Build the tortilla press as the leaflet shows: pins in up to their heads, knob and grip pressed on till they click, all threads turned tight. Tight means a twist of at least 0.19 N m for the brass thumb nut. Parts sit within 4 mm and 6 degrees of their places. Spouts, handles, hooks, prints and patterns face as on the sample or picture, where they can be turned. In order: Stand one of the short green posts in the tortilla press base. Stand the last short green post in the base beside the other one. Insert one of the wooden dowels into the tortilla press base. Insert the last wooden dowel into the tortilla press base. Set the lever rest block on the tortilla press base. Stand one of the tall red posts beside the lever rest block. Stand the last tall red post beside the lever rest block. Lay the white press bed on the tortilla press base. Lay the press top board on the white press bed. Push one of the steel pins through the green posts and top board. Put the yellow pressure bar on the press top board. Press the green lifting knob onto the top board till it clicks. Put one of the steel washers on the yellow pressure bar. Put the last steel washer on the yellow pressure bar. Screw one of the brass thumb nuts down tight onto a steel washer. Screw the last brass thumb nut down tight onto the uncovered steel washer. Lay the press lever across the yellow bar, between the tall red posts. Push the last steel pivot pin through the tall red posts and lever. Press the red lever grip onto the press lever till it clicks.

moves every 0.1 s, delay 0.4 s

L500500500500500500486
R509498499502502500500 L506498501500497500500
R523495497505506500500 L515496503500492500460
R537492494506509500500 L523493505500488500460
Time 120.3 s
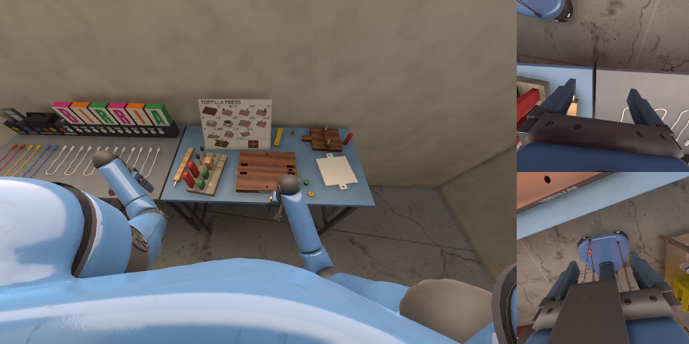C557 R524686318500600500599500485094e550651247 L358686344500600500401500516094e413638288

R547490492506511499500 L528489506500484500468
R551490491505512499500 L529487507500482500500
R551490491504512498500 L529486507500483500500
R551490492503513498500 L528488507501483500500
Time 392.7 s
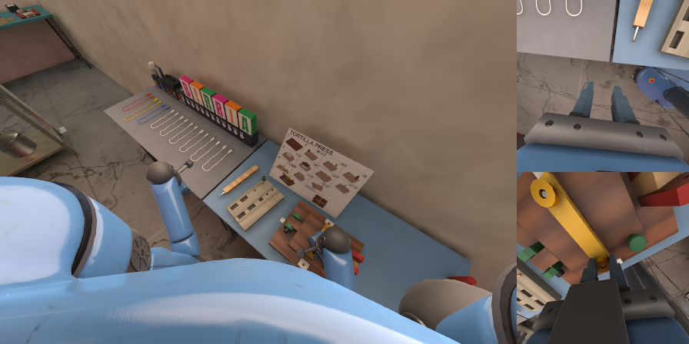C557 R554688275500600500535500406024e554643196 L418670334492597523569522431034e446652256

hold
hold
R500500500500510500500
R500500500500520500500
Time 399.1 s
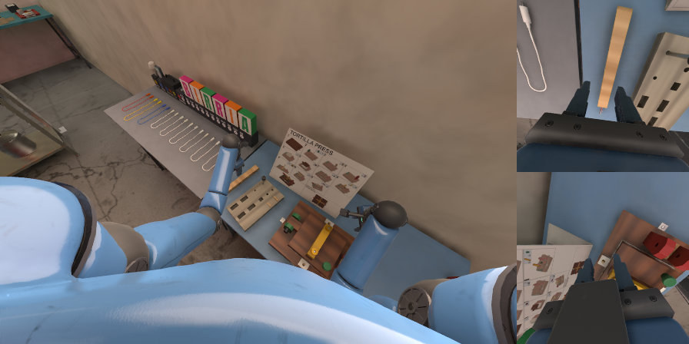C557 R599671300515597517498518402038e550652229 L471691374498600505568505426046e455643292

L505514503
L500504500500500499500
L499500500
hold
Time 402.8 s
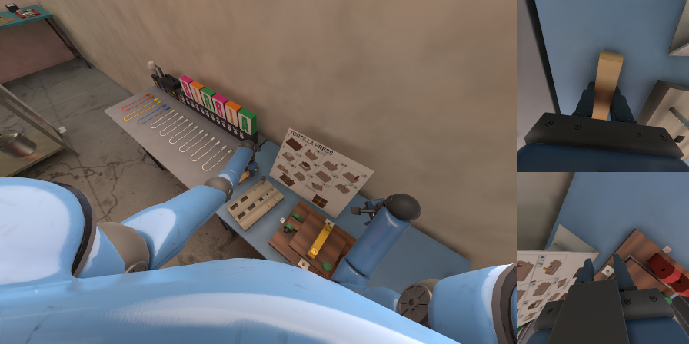C557 R607670304514597519512517402038e556652238 L486715384500600500568500426029e465628312

L509469490499518500500
L510470489499518500500
L510471488500518501500
L510471488500518501500
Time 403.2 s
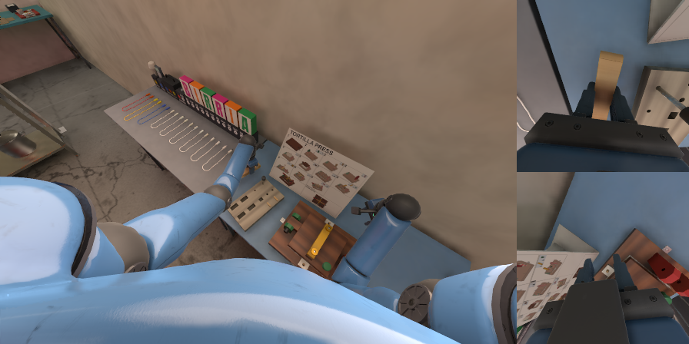C557 R607670304514597519512517402038e556652238 L487703382500600501553501415029e464633306

L510471488499518500500
L509472488499517500500
L508475490500515500500
L506480493500512500500
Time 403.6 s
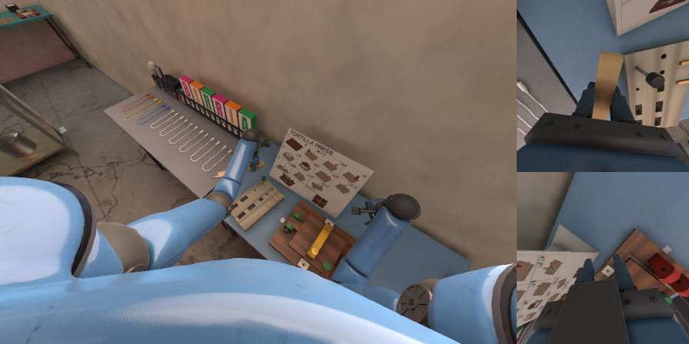C557 R607670304514597519512517402038e556652238 L491690378500600501528501404029e465636302

L503489497499507501500
L501496499
hold
hold
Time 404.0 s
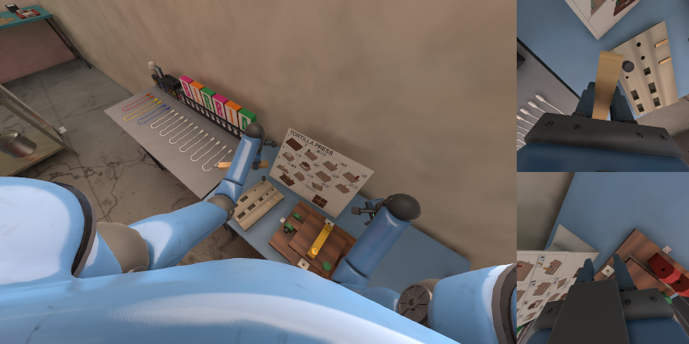C557 R607670304514597519512517402038e556652238 L496678373500600501502501400029e466637300

hold
hold
L499500500
hold
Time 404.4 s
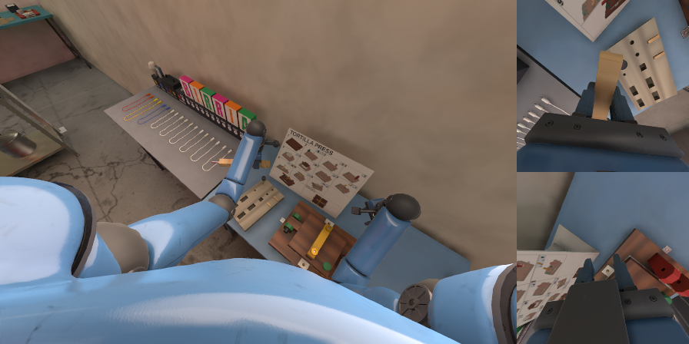C557 R607670304514597519512517402038e556652238 L496675372500600500495500400029e467636300

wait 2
B499499499
B495496496
B488491491
B482487485
B477483481
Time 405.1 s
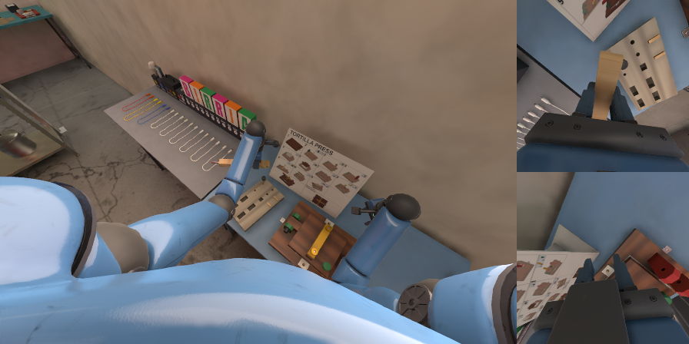C557 R607670304514597519512517402038e556652238 L496675372500600500495500400029e467636300

B472479477
B467476474
B464474471
B462472469
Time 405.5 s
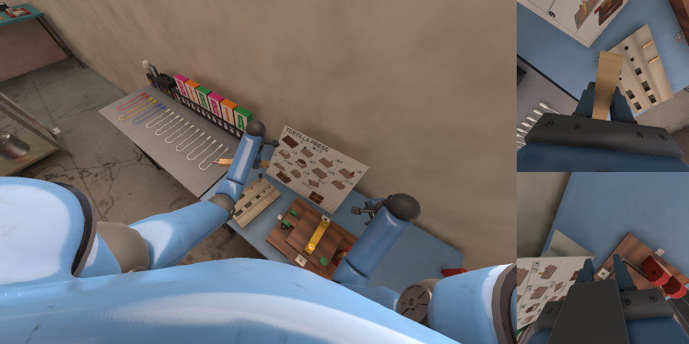C558 R608670304515597518512517402038e557652236 L497676371500600499496499400029e468636298

B460471467
B459470466
B458470466
B459471467
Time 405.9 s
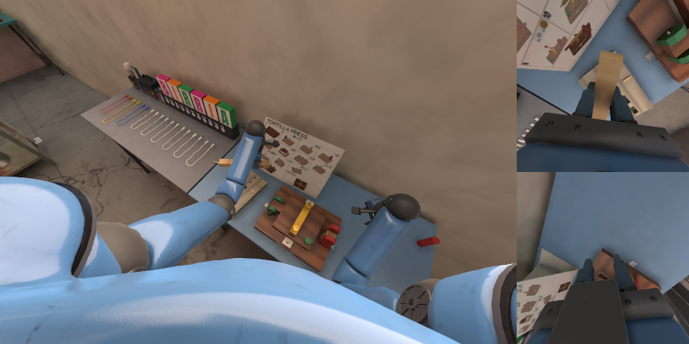C557 R607670304514597519512517402038e556652238 L496675372500600500495500400029e467636300

L500499499 B461472468
B464474470
B467476473
B471479477
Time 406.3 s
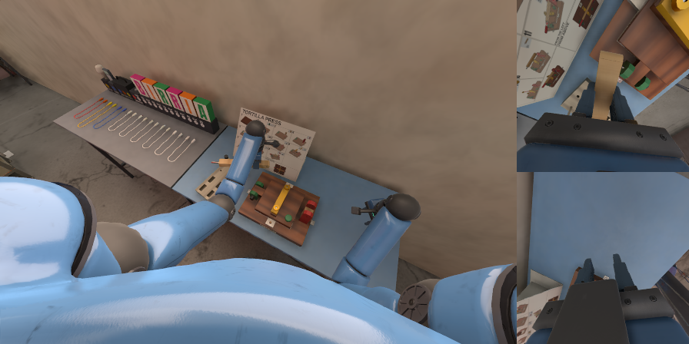C557 R607670304514597519512517402038e556652238 L496675372500600500496500400029e467636300

B476482480
B481485484
B487490489
B493494494
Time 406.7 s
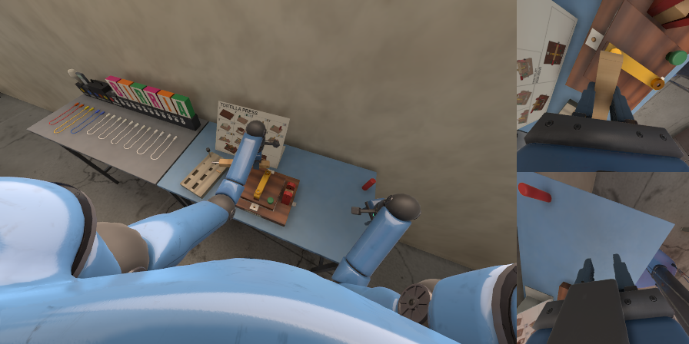C557 R607670305514597519512517402038e555652239 L496675372500600500496500400029e466636301

hold
hold
hold
hold
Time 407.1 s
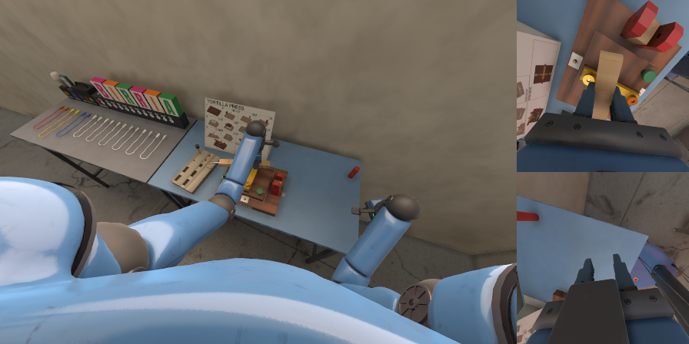C557 R607670305514597519512517402038e555652239 L496675372500600500496500400029e466636301

hold
hold
L507498491500504500500
L514498484500509500500
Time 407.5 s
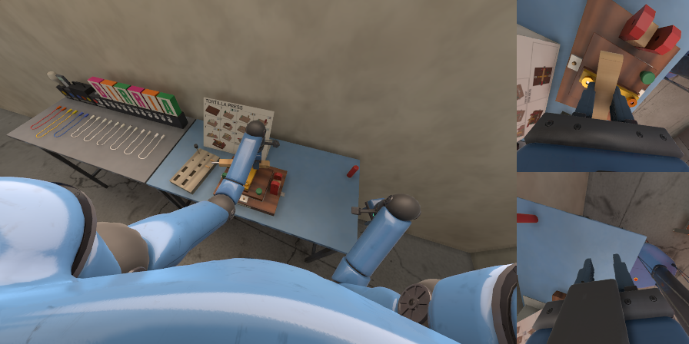C558 R607670304514597519512517402038e556652238 L496676372500600500496500400029e467636300

L520497479501513500500
L523497476502514500500
L519501478501512500500
L513505484499510501500
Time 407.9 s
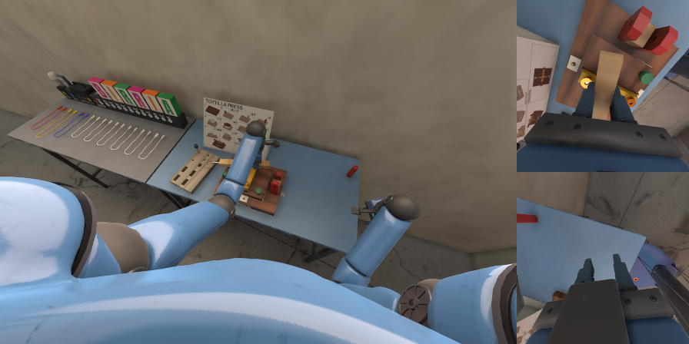C557 R607670305514597519512517402038e556652238 L497675371500600500493500400029e467637300

L507505492
L501502498
L499500500499500500500
hold
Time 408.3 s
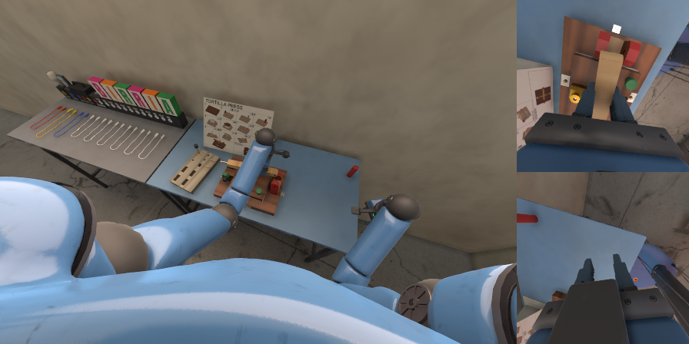C557 R607670304514597519512517402038e556652238 L506675361500600502474502403029e469640293

hold
hold
hold
L500498500
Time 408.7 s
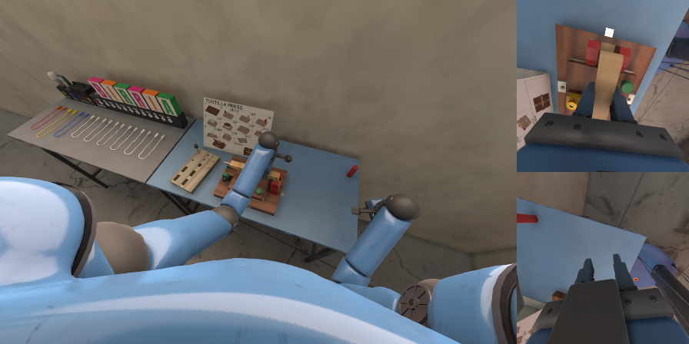C557 R607670304514597519512517402038e556652238 L508676359500600500469500405029e470640292

L500498501
hold
hold
hold
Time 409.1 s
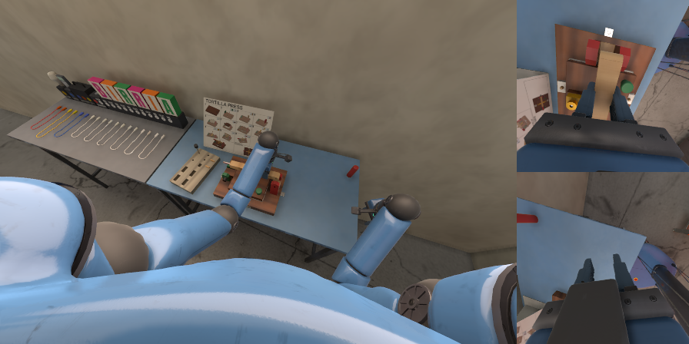C557 R607670304514597519512517402038e556652238 L508676359500600500469500405029e470640292

L501500499501501501500
L502502500
L502504500500502501500
L502504500
